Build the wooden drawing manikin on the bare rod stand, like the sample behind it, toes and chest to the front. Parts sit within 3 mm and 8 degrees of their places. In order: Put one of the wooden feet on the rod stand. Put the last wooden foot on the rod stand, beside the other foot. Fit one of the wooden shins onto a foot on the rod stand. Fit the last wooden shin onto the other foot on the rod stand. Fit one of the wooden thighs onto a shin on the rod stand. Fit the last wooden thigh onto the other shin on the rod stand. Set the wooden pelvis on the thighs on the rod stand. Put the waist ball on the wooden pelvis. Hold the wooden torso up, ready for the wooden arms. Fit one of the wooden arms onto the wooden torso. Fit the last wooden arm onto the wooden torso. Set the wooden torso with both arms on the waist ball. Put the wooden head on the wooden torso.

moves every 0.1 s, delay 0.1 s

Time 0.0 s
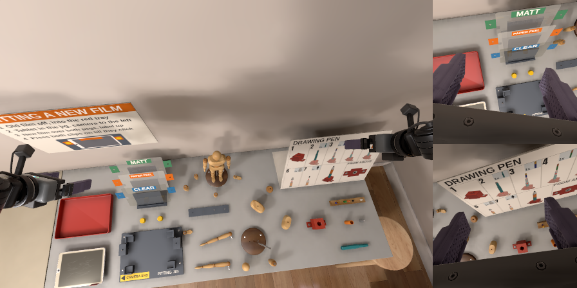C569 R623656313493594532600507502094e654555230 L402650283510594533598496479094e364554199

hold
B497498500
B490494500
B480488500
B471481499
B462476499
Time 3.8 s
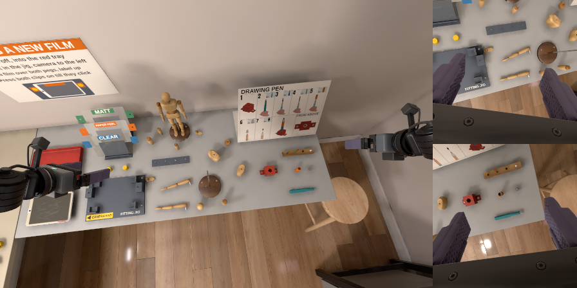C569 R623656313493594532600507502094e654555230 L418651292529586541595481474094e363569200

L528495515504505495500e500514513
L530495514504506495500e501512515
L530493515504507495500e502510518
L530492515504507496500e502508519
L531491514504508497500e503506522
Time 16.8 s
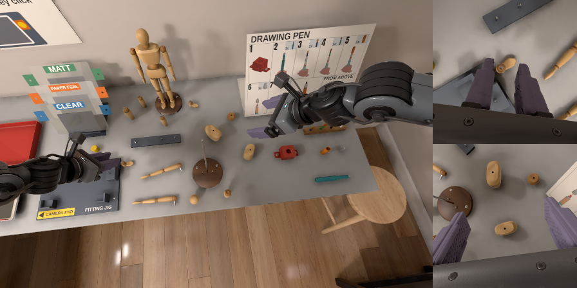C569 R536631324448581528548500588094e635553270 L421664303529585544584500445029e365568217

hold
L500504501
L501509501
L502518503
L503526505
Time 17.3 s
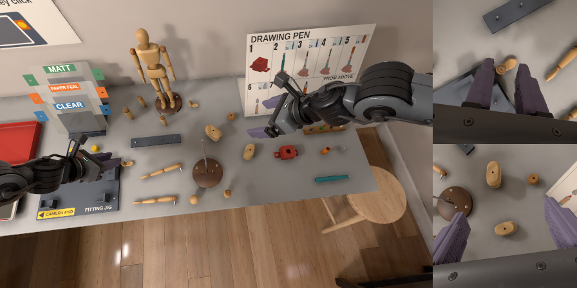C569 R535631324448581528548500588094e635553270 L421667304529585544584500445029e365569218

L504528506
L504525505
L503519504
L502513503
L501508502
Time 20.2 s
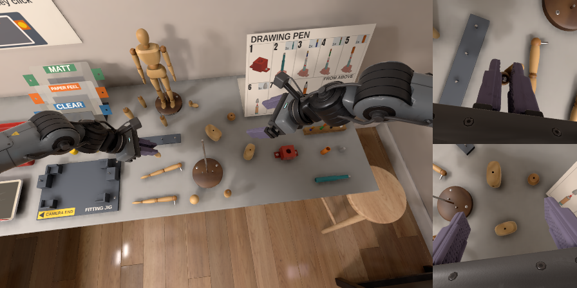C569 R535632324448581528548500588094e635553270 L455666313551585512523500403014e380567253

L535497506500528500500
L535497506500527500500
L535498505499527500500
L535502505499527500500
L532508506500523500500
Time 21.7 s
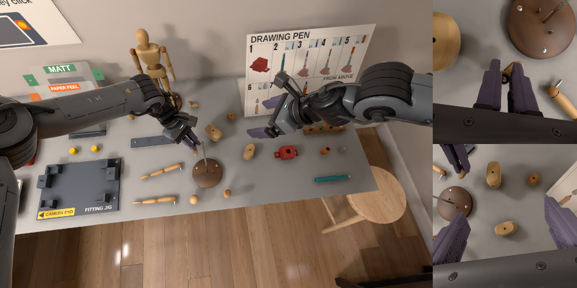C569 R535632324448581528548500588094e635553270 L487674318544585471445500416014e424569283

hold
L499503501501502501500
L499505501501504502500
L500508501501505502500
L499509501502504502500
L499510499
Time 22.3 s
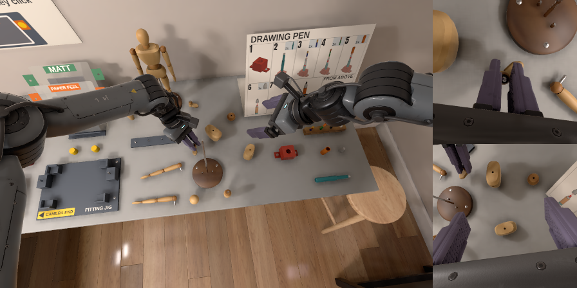C569 R536632324448581528548500588094e635553270 L487677319540586470440500420014e427569284

L499508500501501501500
L500506500
L501504501
L500503500
L500502500
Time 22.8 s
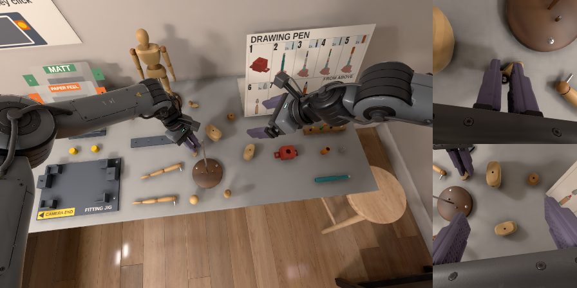C569 R536632324448581528548500588094e635553270 L487681319539587470439500421014e429572284

hold
hold
hold
R500500500500500500460 L499500500500500500514
R500500500500500500460
R500500500500500500460 L500500500
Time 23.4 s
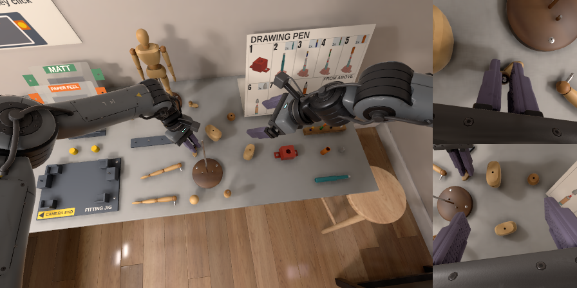C569 R536632324448581528548500588094e635553270 L487681319539587470439500421014e429572284

hold
hold
R500500500500500500462
hold
hold
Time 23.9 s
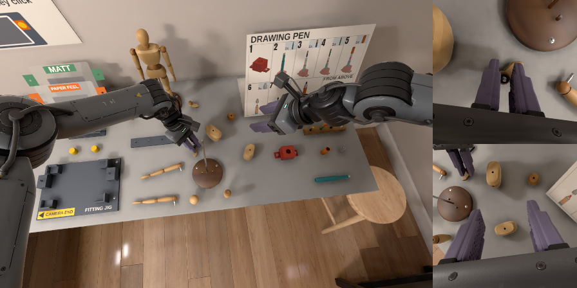C569 R536632324448581528548500588054e635553270 L487681319539587470439500421028e429572284

hold
hold
L500499500
L500496500
L500488501500499500500
L499478504500497501500
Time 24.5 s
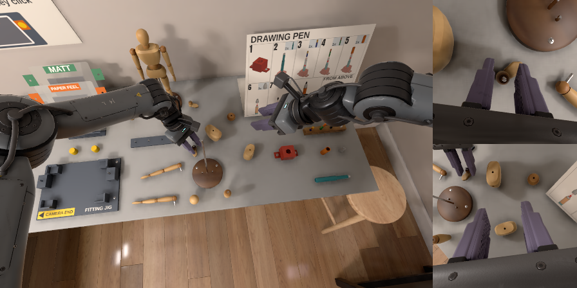C569 R536632324448581528548500588040e635553270 L487680319539587470439500421028e429571284

L499476507501490502500
L499483508502479504500
L499491508502472505500
L499495508502470506500
R499501500 L499496508502470506500
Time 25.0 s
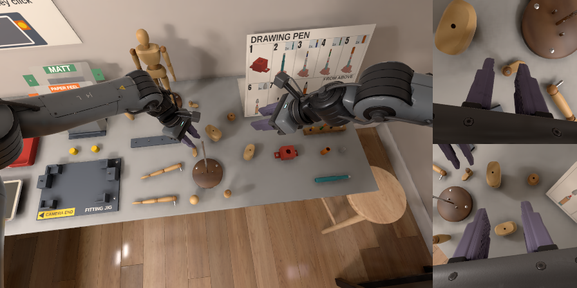C569 R535632323448581528548500588040e635553270 L486671323540591486469499405028e417566281

R497502501 L498497509501470506500
R493506501499505499500 L497498508500470506500
R489510501498512496500 L497498508500470506500
R487511501496519494500 L496499508499470506500
R489511501494525493500 L496500507498470506500
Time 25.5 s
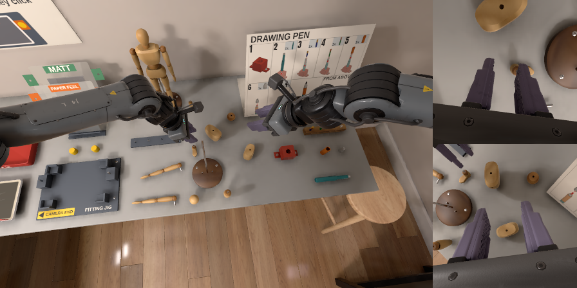C569 R532635324455584532558500581040e627552278 L485669327530595508526500403028e413568279

R491511501493529493500 L497500507497470506500
R492511500492530493500e451487530 L497499507497470505500
R492511499490530494500 L496499506496470505500
R492511499489530495500 L495500506496470505500e518501507
R492512498489530496500 L497501506495470504500
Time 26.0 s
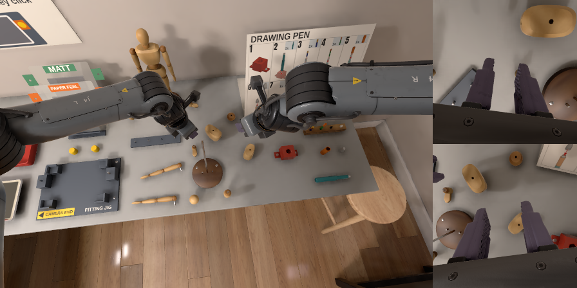C569 R527640324482592535589501545040e607547290 L483669330515598514570500429028e418569281

R492512497489530497500 L497501505495470503500
R491513496488530499500 L497501504494470503500
R490513496488529500500 L497500504494470502500
R489512497489529501500e477509506 L499500505494470501500
R487512497489529502500e478503504 L498501505494470501500e517505503
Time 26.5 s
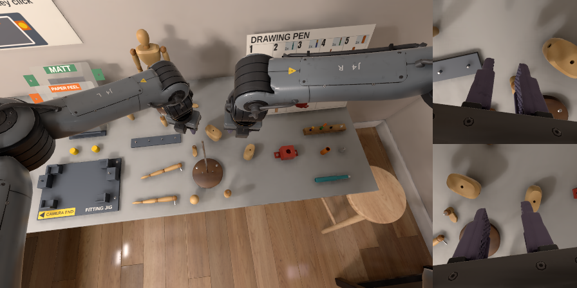C569 R523648322501598518599500490040e588552298 L481670333502600509598500479028e427573284

R485510496489529504500e483506503 L498500504494470500500e517498504
R483508497489529506500e491513503 L498500505494470499500e515498504
R481508498490529507500e496518502 L499500505495470499500e513497502
R480508498491529508500e500519502 L499500505495470498500e510499503
R478506499491529509500 L500498506495470497500e507499501
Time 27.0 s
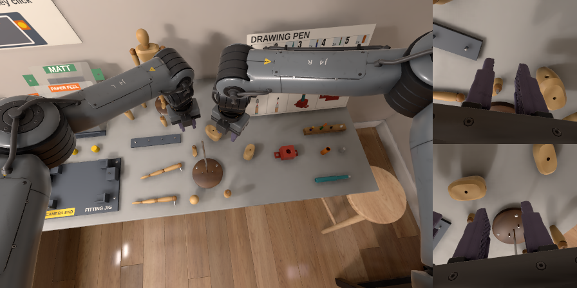C569 R513653321495600495575500434040e580559300 L480670336501600497591500541028e436573286

R478505500492529510500 L499499505495470497500e504503501
R477506500494528511500 L500498506495470496500e500506499
R476508501495528511500 L500499506496470495500
R475510501496525510500 L500499507497470495500
R475514501498521509500 L500499507497470495500
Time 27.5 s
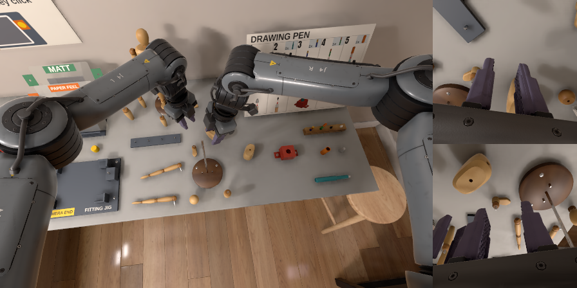C569 R500657321472596491530500405040e585571299 L480668339512599492554500584028e435576285

R479516501499514507500 L501498507498471495500
R485515500500507504500 L500498507499471494500
R491512500500503502500 L500497509499470494500
R496507500 L499497509499470494500
R500503500 L501497509501470494500
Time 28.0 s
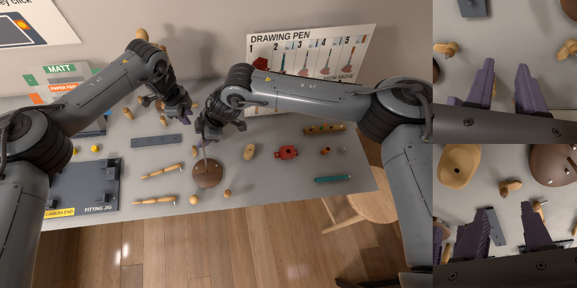C569 R491664321463593495512500401040e584579299 L480667344525597500500500600028e426581282

L500497509502470494500
L499497510502470494500
L498496510502470494500
L499496510503470495500
R500500500 L498496511504470495500
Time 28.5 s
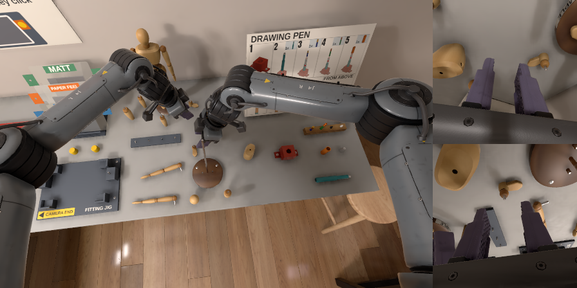C569 R491664321463593495512500401040e584579298 L480665349530593520446500584028e415588277

L498496511504470495500
L497496512504471496500
L497496514504473497500
L497496515504476498500
L498498514504482499500
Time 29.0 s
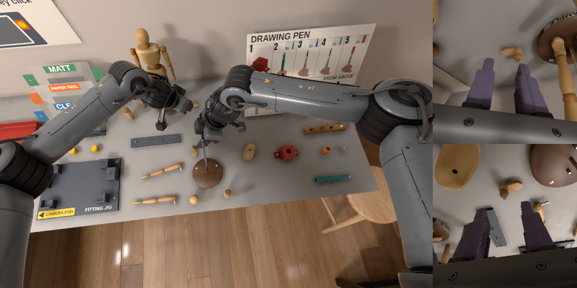C569 R491665321463593495512500401040e584579299 L478663356520589541410500544028e414594274

L499501514503489499500
L499503511501495500500
L500503506
L500501502500500500500
hold
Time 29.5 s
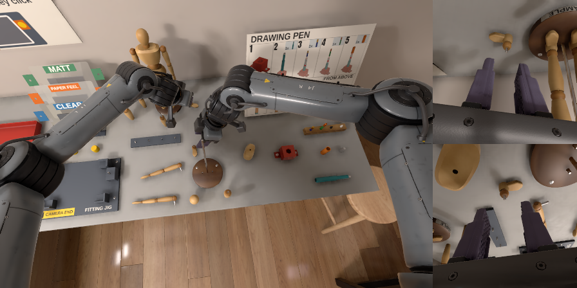C569 R491664321463593495512500401040e584579298 L478664361514588546405500530028e417594275

hold
hold
hold
R499504500
R497509500
R494518499 L500500500
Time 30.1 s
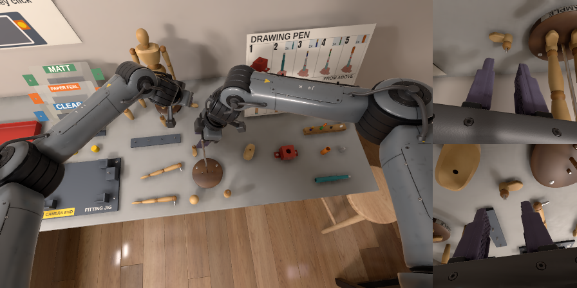C569 R491666321463593495512500401040e583580298 L478664361514588546405500530028e417594275

R491526499
R490528500
R491525500e485510499
R494519499
R496513500
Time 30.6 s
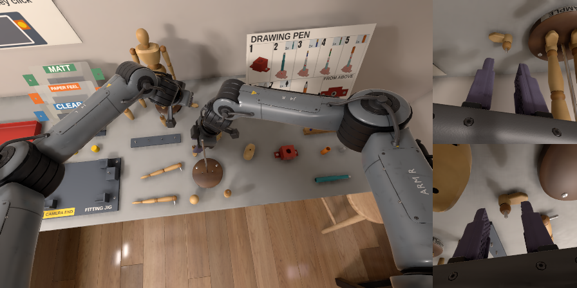C569 R486679320463593495512500401040e576587298 L478664361514588546405500530028e417594275

R498509500
hold
R499501500
hold
hold
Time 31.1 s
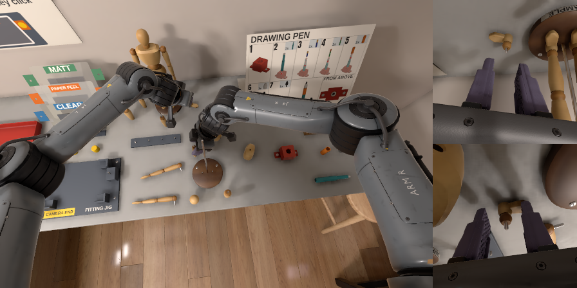C569 R486682320463593495512500401040e575588297 L478664361514588546405500530028e417595275

hold
R500499500500500500460
hold
hold
hold
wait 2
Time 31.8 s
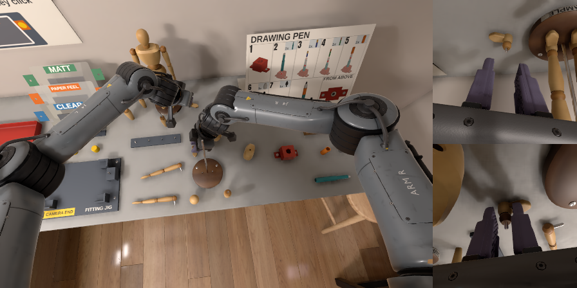C569 R486682320463593495512500401014e575588297 L478664361514588546405500530028e417595275

hold
hold
R500499500
R500497500
R502490498
R506481494
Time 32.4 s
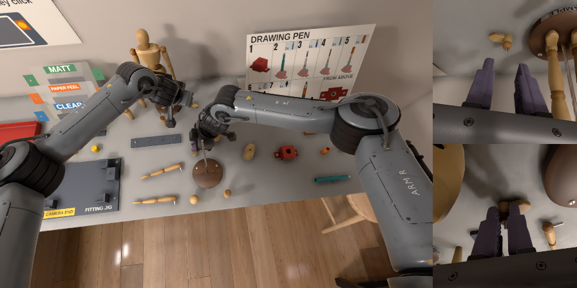C569 R486681320463593495512500401013e575588297 L478664361514588546405500530028e417594275

R515476488
R526476483
R533479478500501500500 L501501500
R533483473
R525488470499501500500
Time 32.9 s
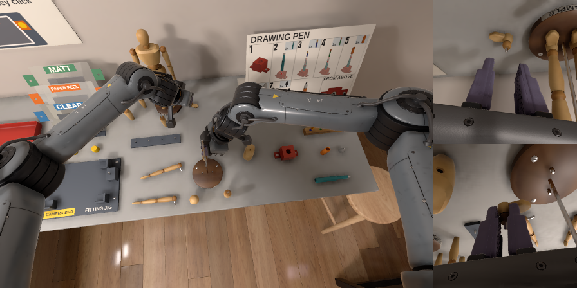C569 R499668310462593497511501401013e594582296 L478664361514588546405500530028e417595275

R515493469e520496494
R508498473
R504502481
R502504488
R500503495
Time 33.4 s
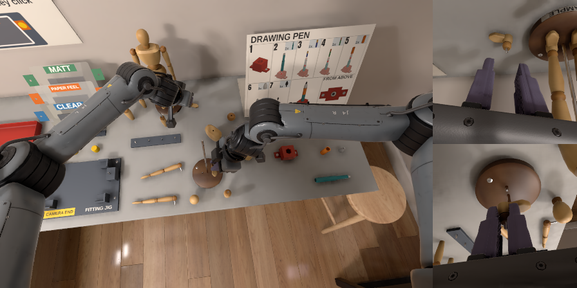C569 R504667298462593496511500401013e601581293 L478664361514588546405500530028e417595275

R500502499
hold
R500501500
hold
hold
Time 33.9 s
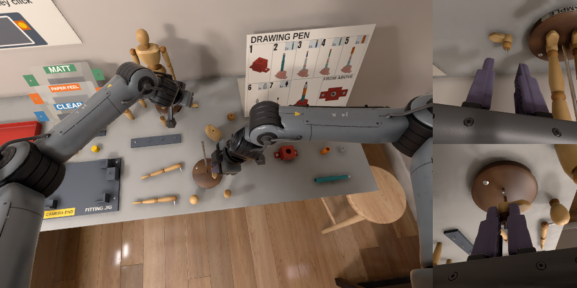C569 R504668297462593496511500401013e601582293 L478664361514588546405500530028e417595275

R499502500 L500504502
R497505500 L500509504
R497508500500499499500 L501519507500499500500
R497510499 L502526510501498499500
R499511500500499500500 L503528511501498499500
